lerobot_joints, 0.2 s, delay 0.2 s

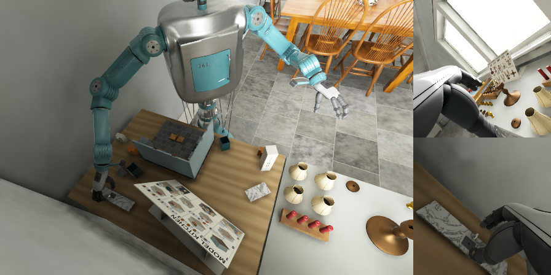R joints 8 64 -21 68 37 -37 54, 409 -654 60, 2 -2 -100, 71 -71 3, 53, tips 15 29 124, 21 93 126, 4 102 125. L joints 16 47 -7 119 16 -57 37, 546 359 303, 52 5 -85, -85 -9 -52, 96, tips 15 12 123, 21 -106 124, 4 -106 125. Torso joints 391. Base. Camera 869 -268 917, -55 15 -82, 35 94 -6
{"right_j1.pos": 7.6, "right_j2.pos": 64.1, "right_j3.pos": -20.5, "right_j4.pos": 67.9, "right_j5.pos": 36.8, "right_j6.pos": -37.2, "right_j7.pos": 54.4, "right_grip.pos": 56, "right_thumb_x.pos": 15.4, "right_thumb_y.pos": 29.0, "right_thumb_z.pos": 124.5, "right_index_x.pos": 21.1, "right_index_y.pos": 92.6, "right_index_z.pos": 125.5, "right_middle_x.pos": 4.2, "right_middle_y.pos": 102.2, "right_middle_z.pos": 124.9, "left_j1.pos": 15.7, "left_j2.pos": 46.6, "left_j3.pos": -7.2, "left_j4.pos": 119.1, "left_j5.pos": 15.7, "left_j6.pos": -57.2, "left_j7.pos": 37.0, "left_grip.pos": 100, "left_thumb_x.pos": 15.1, "left_thumb_y.pos": 12.0, "left_thumb_z.pos": 123.1, "left_index_x.pos": 21.2, "left_index_y.pos": -105.7, "left_index_z.pos": 124.2, "left_middle_x.pos": 4.1, "left_middle_y.pos": -106.2, "left_middle_z.pos": 125.3, "t1.pos": 391.0, "forward.pos": 0.0, "left.pos": 0.0, "turn_left.pos": 0.0}

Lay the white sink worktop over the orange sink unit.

{"right_j1.pos": 12.1, "right_j2.pos": 57.7, "right_j3.pos": -22.7, "right_j4.pos": 58.6, "right_j5.pos": 34.7, "right_j6.pos": -32.7, "right_j7.pos": 50.4, "right_grip.pos": 56, "right_thumb_x.pos": 15.3, "right_thumb_y.pos": 29.2, "right_thumb_z.pos": 124.4, "right_index_x.pos": 21.1, "right_index_y.pos": 94.0, "right_index_z.pos": 125.5, "right_middle_x.pos": 4.3, "right_middle_y.pos": 102.4, "right_middle_z.pos": 124.9, "left_j1.pos": 15.7, "left_j2.pos": 46.6, "left_j3.pos": -7.2, "left_j4.pos": 119.1, "left_j5.pos": 15.7, "left_j6.pos": -57.2, "left_j7.pos": 37.0, "left_grip.pos": 100, "left_thumb_x.pos": 15.1, "left_thumb_y.pos": 12.0, "left_thumb_z.pos": 123.1, "left_index_x.pos": 21.2, "left_index_y.pos": -105.6, "left_index_z.pos": 124.2, "left_middle_x.pos": 4.1, "left_middle_y.pos": -106.2, "left_middle_z.pos": 125.3, "t1.pos": 390.9, "forward.pos": 0.0, "left.pos": 0.2, "turn_left.pos": 0.0}
